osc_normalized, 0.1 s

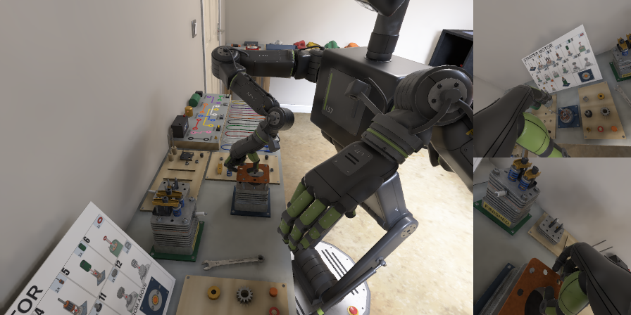R 364 -80 113, -3 -4 -100, 92 -40 -1, 16, tips 17 24 107, 17 67 108, 6 44 70, -10 40 61, -21 40 56. L 405 344 339, 0 0 -100, -100 0 0, 96, tips 15 12 123, 21 -106 124, 4 -106 125, -13 -107 122, -28 -104 102. Base. Camera 629 574 652, -29 -77 -56, -94 34 2

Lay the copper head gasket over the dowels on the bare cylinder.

[0.005, -0.001, -0.020, 0.000, 0.000, 0.000, 0.98, 0.000, 0.000, 0.000, 0.000, 0.000, 0.000, 0.000, 0.000, 0.000, 0.000, 0.000, 0.000, 0.000, 0.000, 0.000, 0.000, 0.000, 0.000, 0.000, 0.000, 0.000, -1.00, 0.000, 0.000, 0.000, 0.000, 0.000, 0.000, 0.000, 0.000, 0.000, 0.000, 0.000, 0.000, 0.000, 0.000, 0.000, 0.000, 0.000, 0.000]
